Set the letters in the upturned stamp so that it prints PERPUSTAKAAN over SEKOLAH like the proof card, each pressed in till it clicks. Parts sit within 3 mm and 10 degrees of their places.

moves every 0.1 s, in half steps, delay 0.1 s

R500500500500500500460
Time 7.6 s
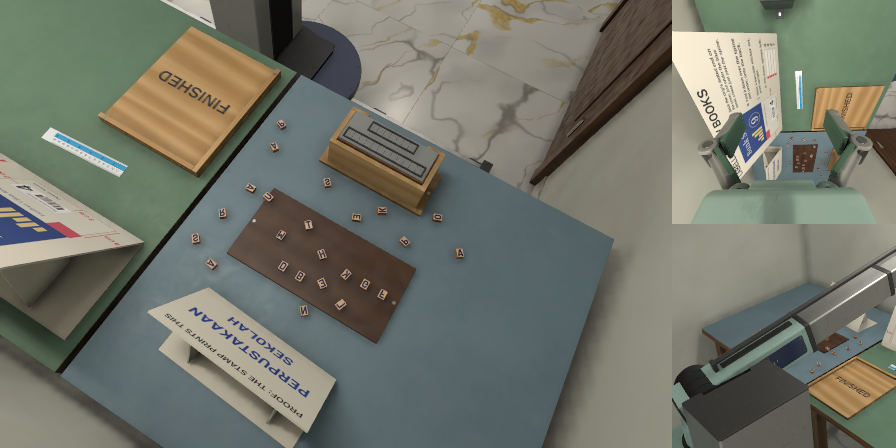C567 R366596359500600500549500587096e381545378

R508504502500496500460
R522512503500488500460
R545524507500480500460
R567536510500474500463
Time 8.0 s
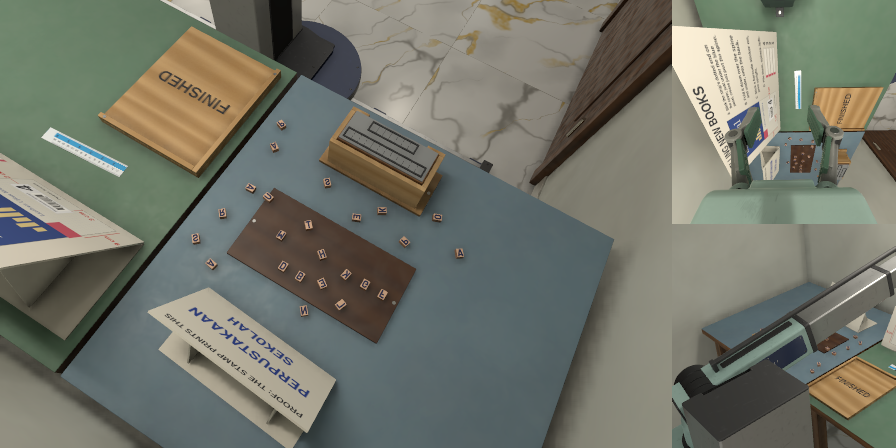C567 R369597360500600500545500589046e384546379

R588548517500472500500
R607558518500472500500
R616566520500472500500
R623568520500472500500
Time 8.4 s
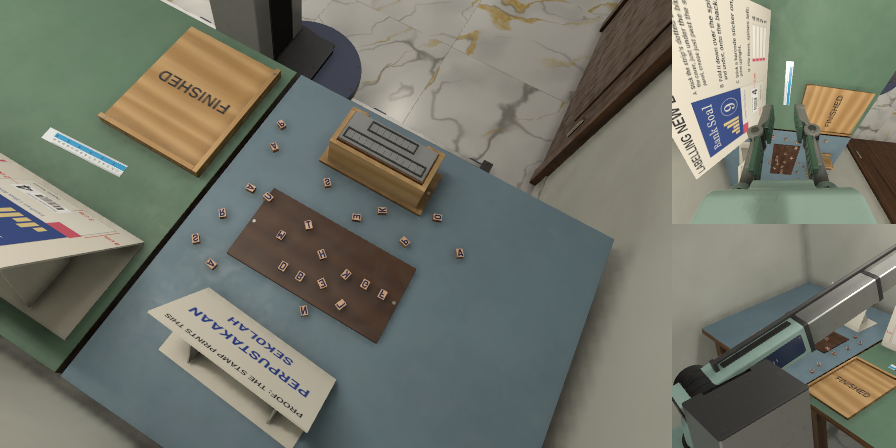C567 R385606362500600500530500596026e399554382

R622568522500470500500
R622568522500470500500
R622568522500470500500
R623568520500472498500
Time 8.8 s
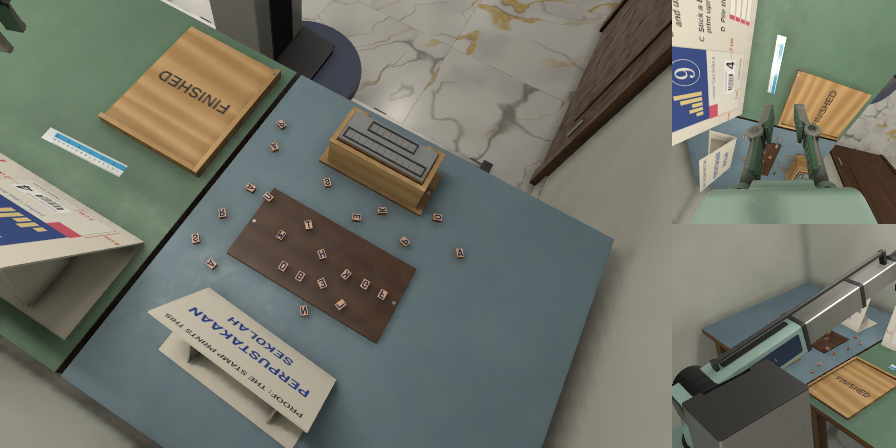C567 R406618366500600500513500599026e418565387

R623568520500472498500
R625570520500472498500
R624570522500472500500
R622568522500472500500
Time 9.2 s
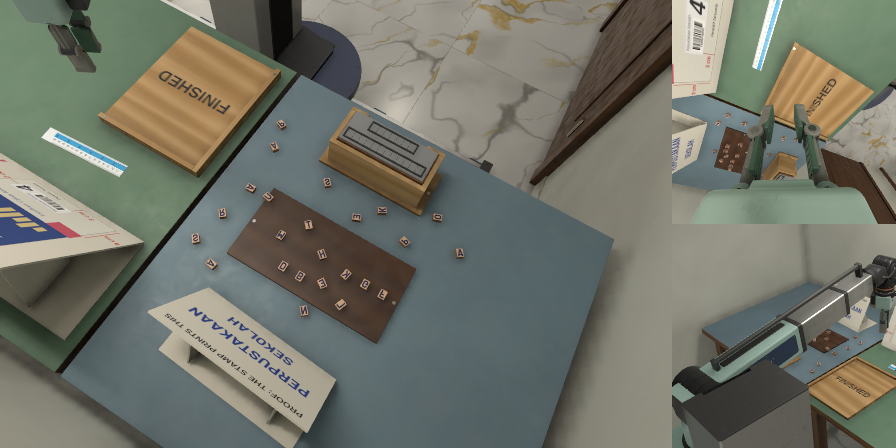C567 R426629369500600500496500600026e437575391

R622568522500472500500
R621568519498470500500
R622570522498470500500
R622570522500470498500
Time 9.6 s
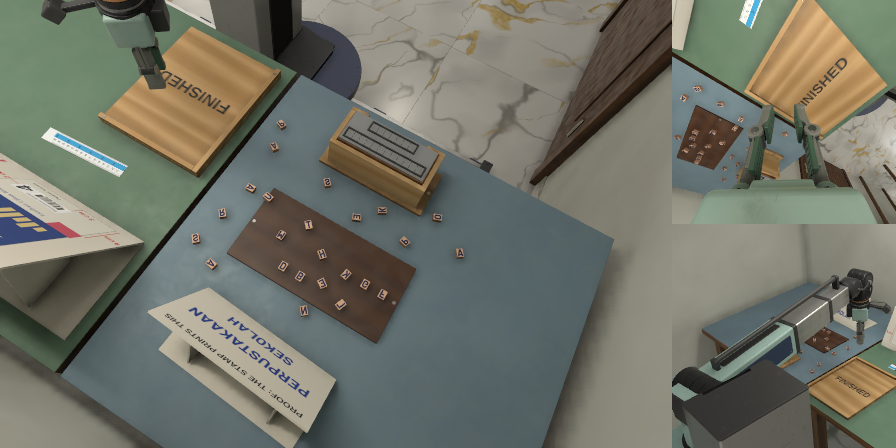C567 R447641372499600500479500598026e456585396

R622572522500472498500
R621570519500472498500
R620572521500472500500
R620572521500472500500
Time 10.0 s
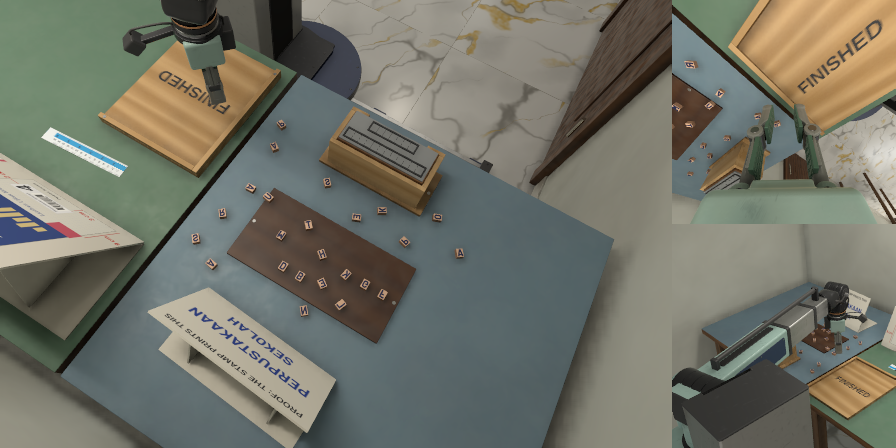C567 R467653375500600500464500593026e473596400

R616572520500472500500
R612570520500470498500
R593562515500470498500
R567552512500472498500
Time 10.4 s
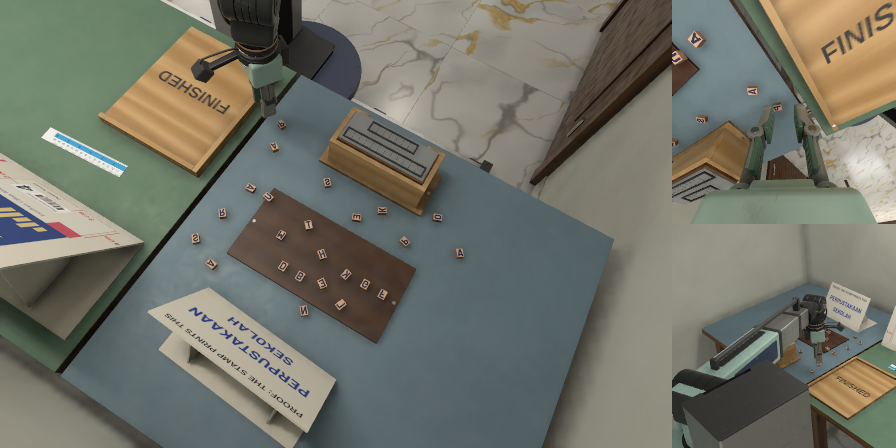C567 R486665378500600501448499586026e489606403

R540538506498476500500
R518524504498482500500
R506512501
R502506500500494500500
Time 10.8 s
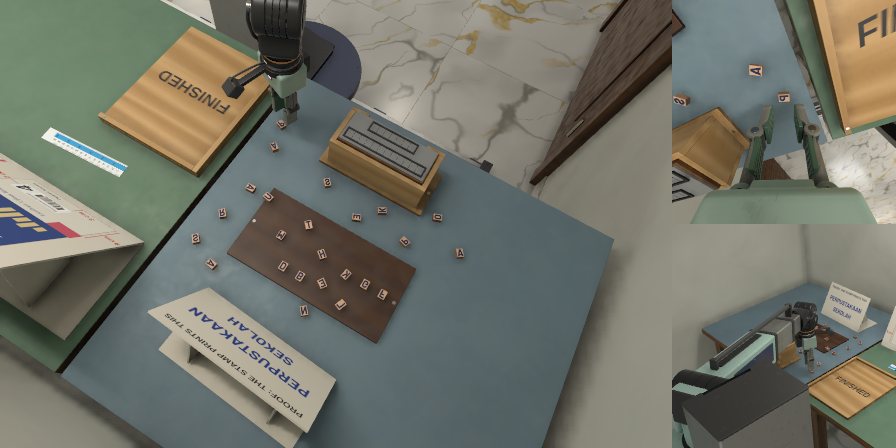C567 R491670379500600500439500579026e493610404

hold
R500500500
hold
hold
R498512500
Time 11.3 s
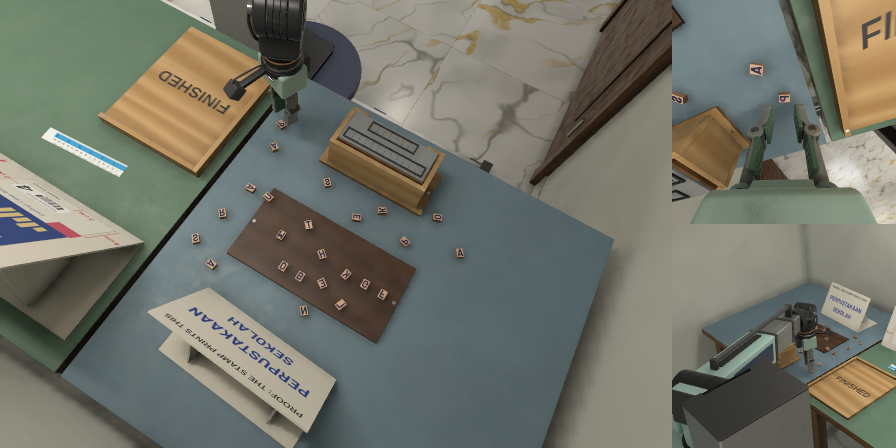C567 R491670379500600500438500578026e493610404

R496526499500498498500
R496532499
R496530499
R498522500
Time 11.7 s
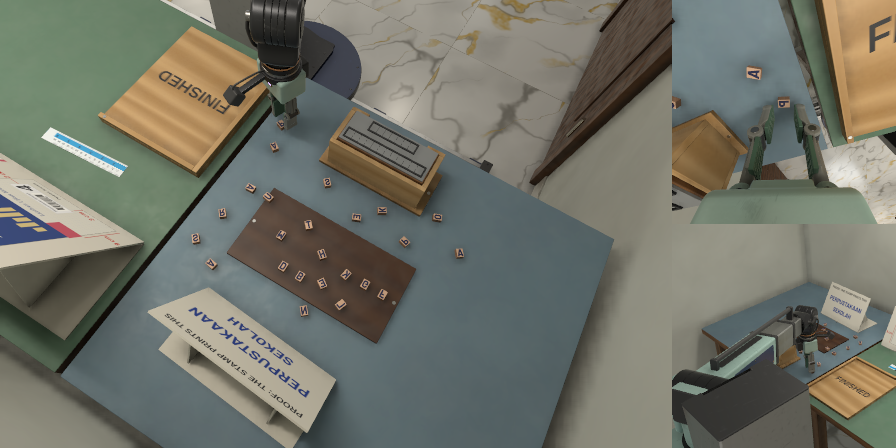C567 R490675379500600500437500578026e492614404

R500516500
R500510500
hold
hold
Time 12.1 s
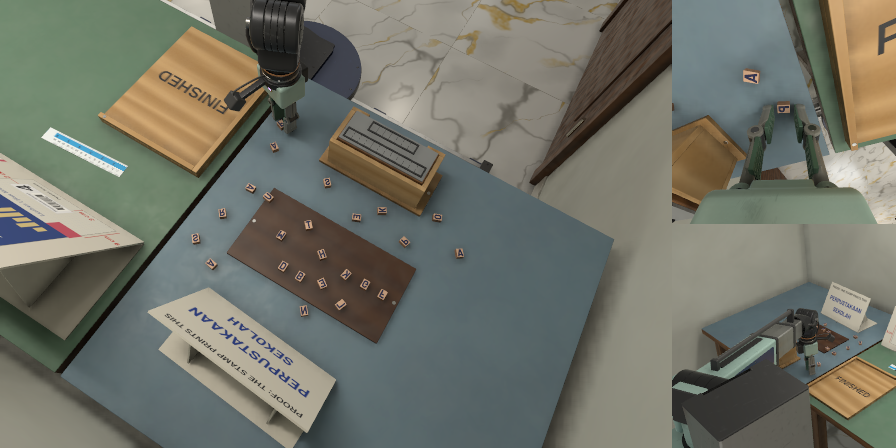C567 R490677379500600500437500578026e492616404

R500500500500500502474
hold
hold
hold
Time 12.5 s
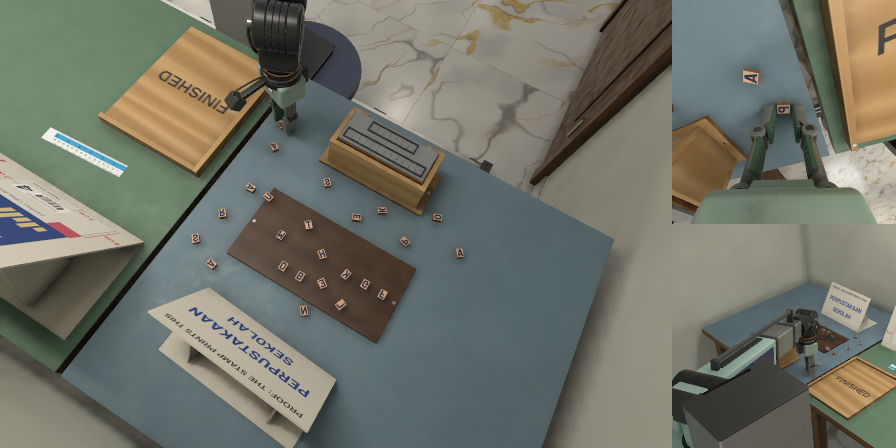C567 R490677379500600500437500578015e493616404

hold
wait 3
R500484500500504500500
R505468497500510500500
R521446488500522498500
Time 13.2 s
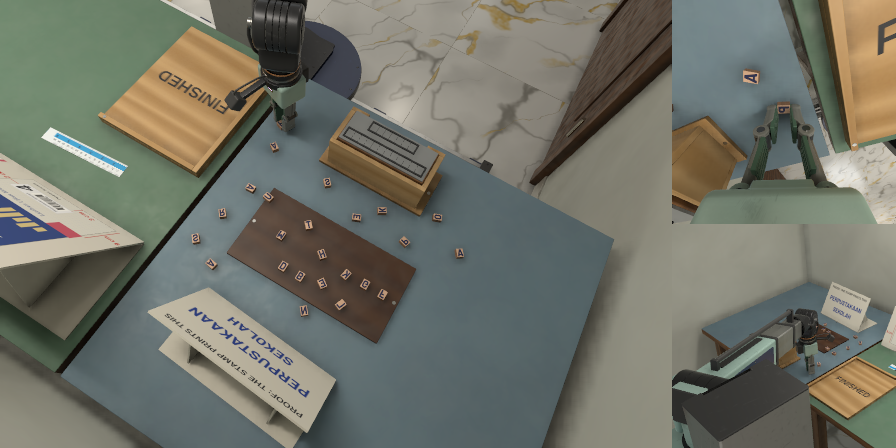C567 R490676379500600500438500578015e493614404

R539432478500536498500
R558426467500552500500
R567426461500564500500
R574430458500570500500
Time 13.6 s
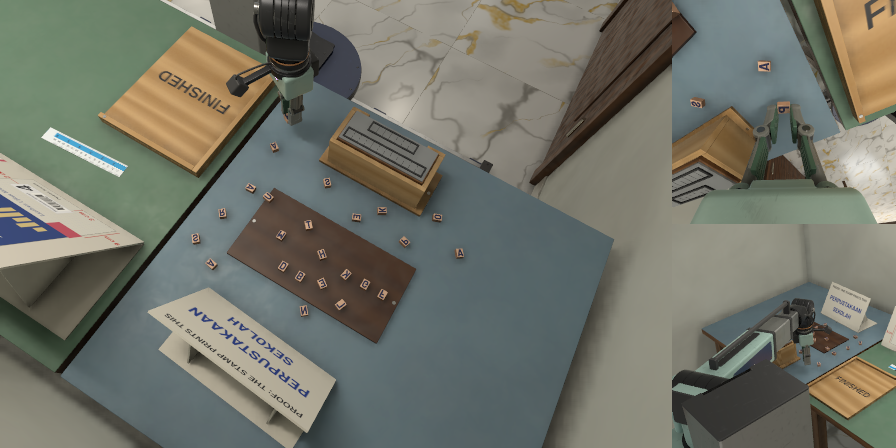C567 R497665375500600500457500590015e500604399

R577434455500574500500
R581438454500574500500
R581444454500574498500
R579454455500574498500
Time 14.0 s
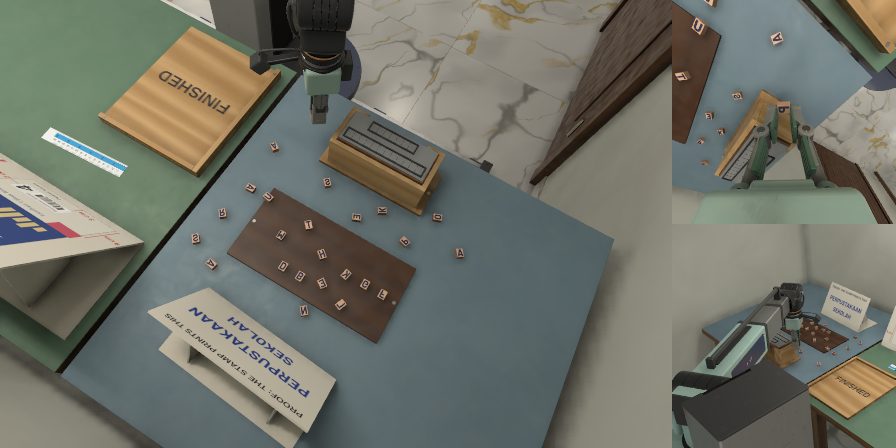C567 R510653368499600500497500600015e511595392

R572468460500572498500
R554490468500566500500
R535508479500556500500
R517514489500540500500
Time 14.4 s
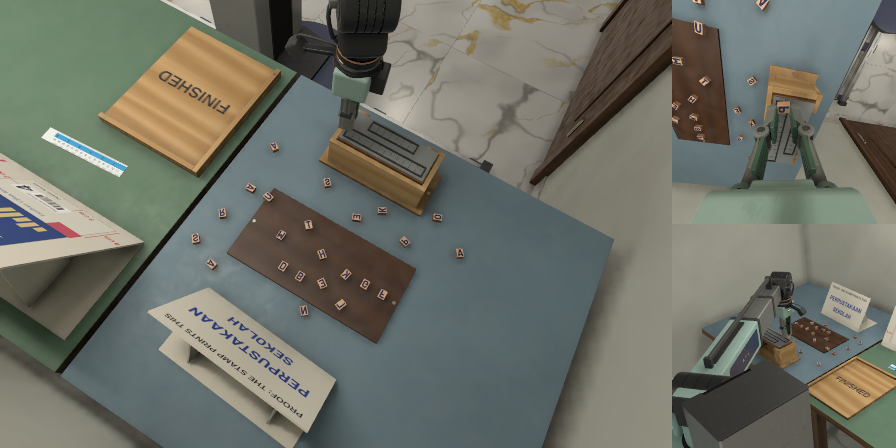C567 R521649361500600500537500593015e519592386

R507512497500524500500
R502508500
hold
hold
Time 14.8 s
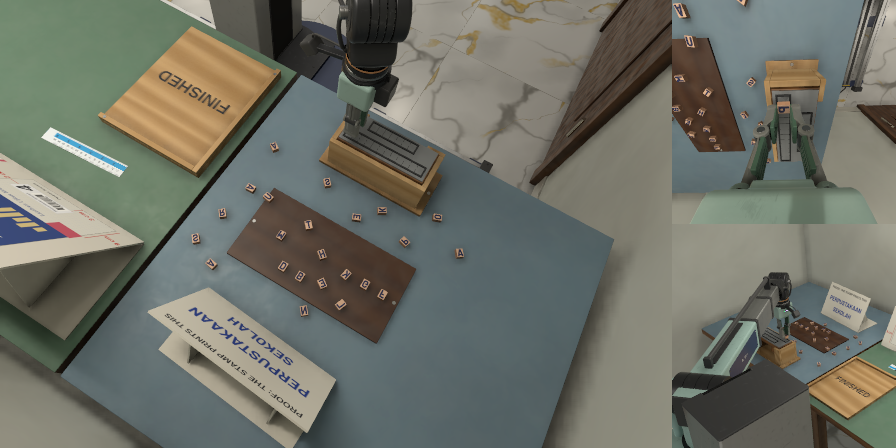C567 R522651361500600500550500587015e520594385

hold
hold
R500508498500502500500
R500514498
R500520498
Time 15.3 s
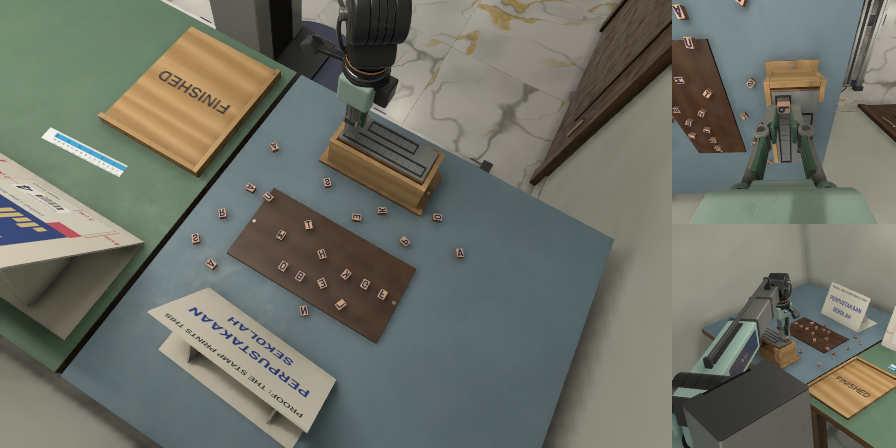C567 R522652360500600500550500586015e520595385

R500522498
R500522500
R500522500
R500518500
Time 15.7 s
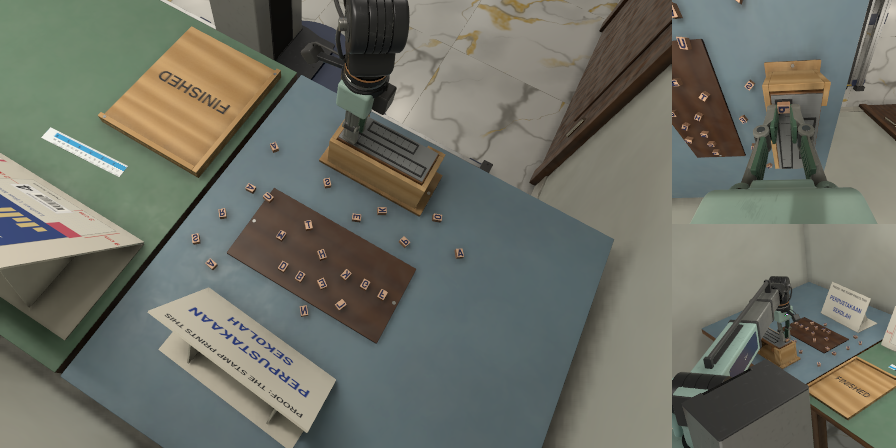C567 R522655360500600500551500586015e520597385

hold
R500508500
R500498500
R500496500
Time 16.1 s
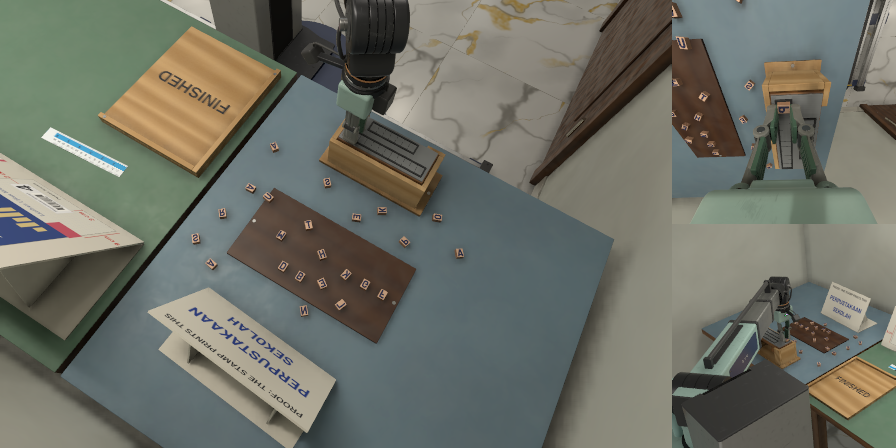C567 R522655360500600500551500586015e520597385

hold
hold
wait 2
R500500500498500498510
R500502500498500498507
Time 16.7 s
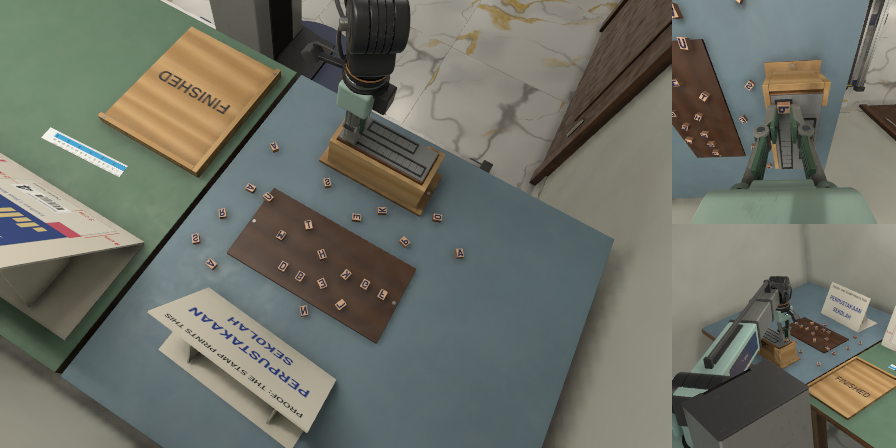C567 R522655360499600500551500586015e520597385

hold
R500502500500500500500
hold
R500500500
hold
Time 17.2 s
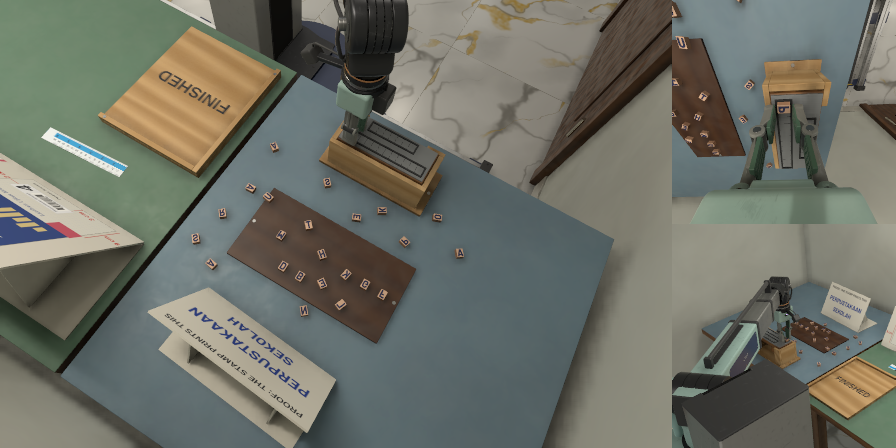C567 R522655360500600500551500586022e520597385

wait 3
R500486498
R502472492500502500504
R505468466500514500500
R507476438500528500500
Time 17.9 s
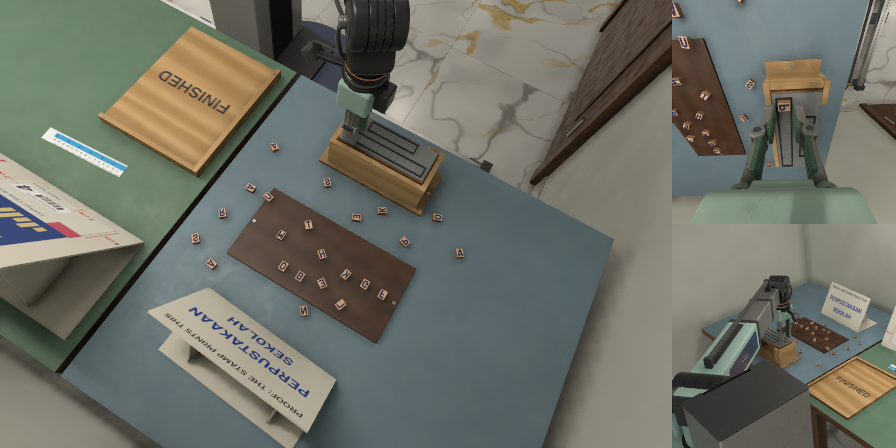C567 R523652359500600500551500586022e520594384

R510494414500546500500
R510512404500562500500
R510528404500570500500
R509542408500574500500
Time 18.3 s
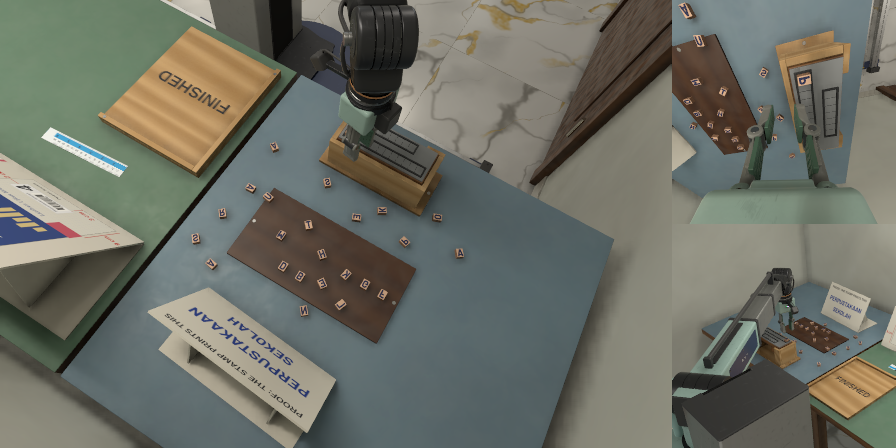C567 R524651346500600500572500569026e522595369

R509554416500574500500
R507564426500574500500
R506572442498574500500
R505574458498574500500
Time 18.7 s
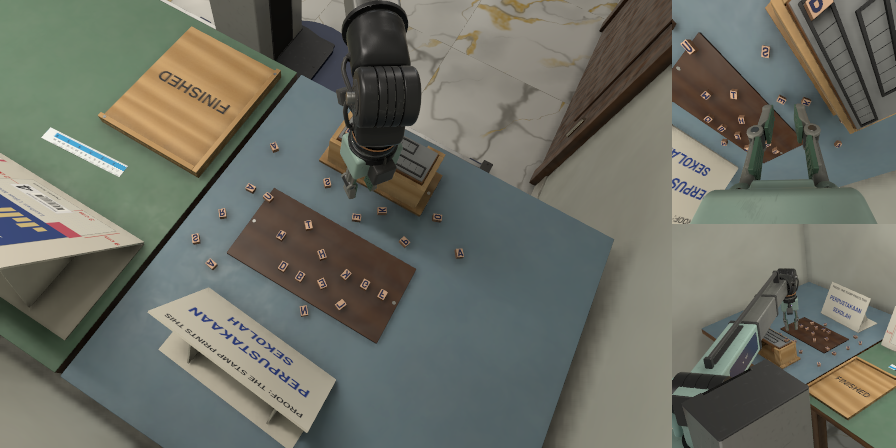C567 R525661332500600500595500533026e523604355

R503564476498568500500
R502550488500558500500
R501532494500540500500
R500520498500524500500
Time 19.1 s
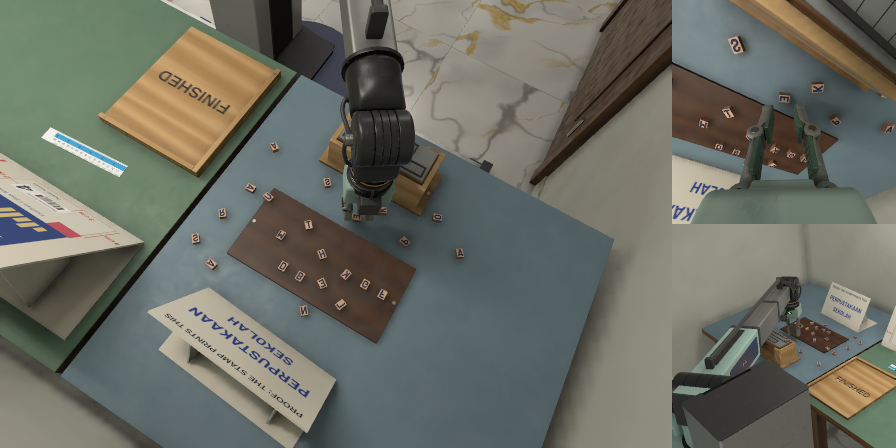C567 R526671328500600500600500495026e523612352

hold
hold
hold
hold
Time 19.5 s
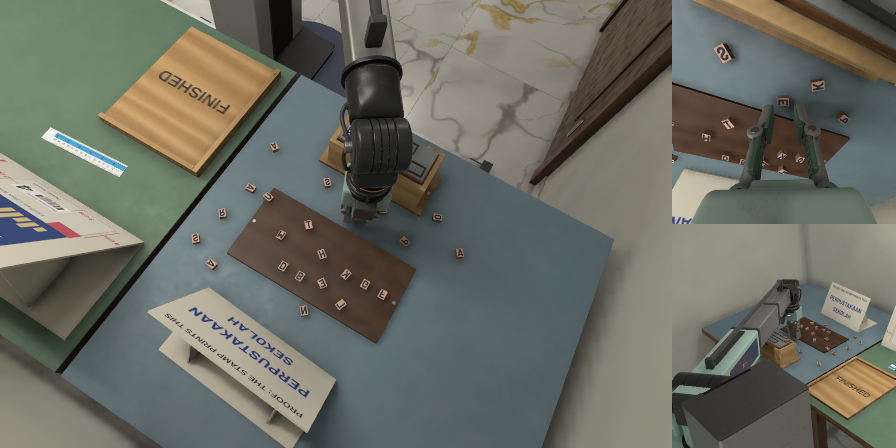C567 R526673328500600500599500488026e523613352

hold
R500512502
R499522504500502500500
R500524502
R500518502
R500510500
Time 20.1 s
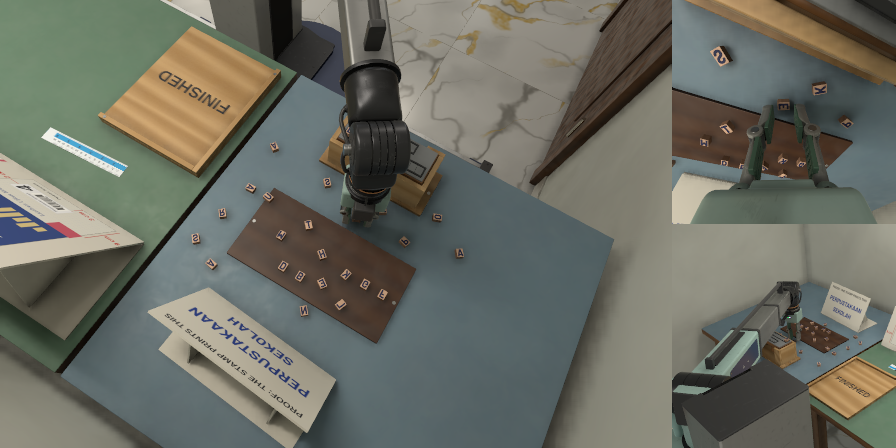C567 R526676328500600500599500487026e523616353

hold
hold
R500500500500500500474
hold
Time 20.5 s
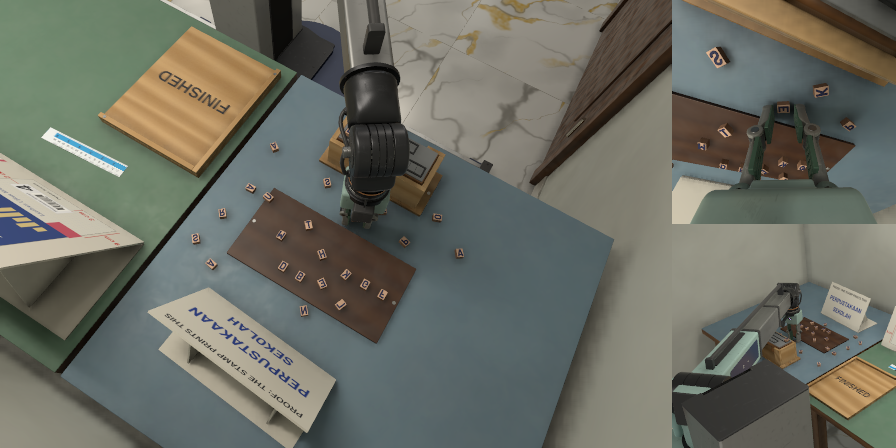C567 R526676328500600500599500487026e523616353

hold
hold
hold
hold
R500484500500496500500
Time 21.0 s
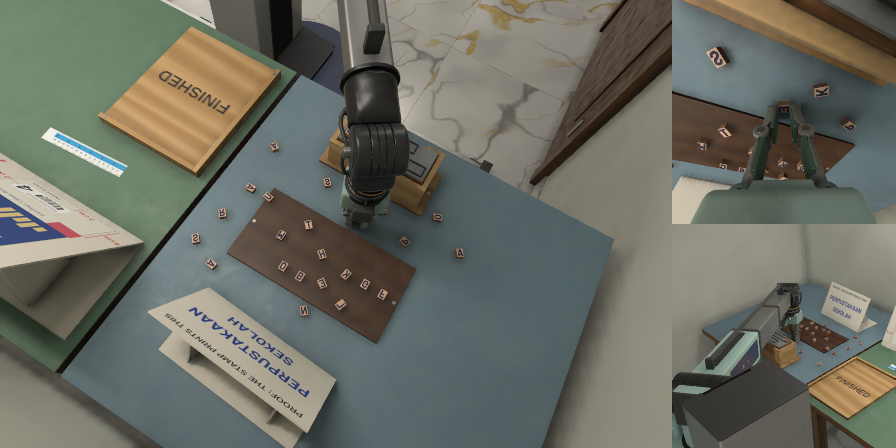C567 R526676328500600500599500487015e523616353

R500466502500490500500
R500440508500476500500
R498422518500464500500
R499414533500448500500
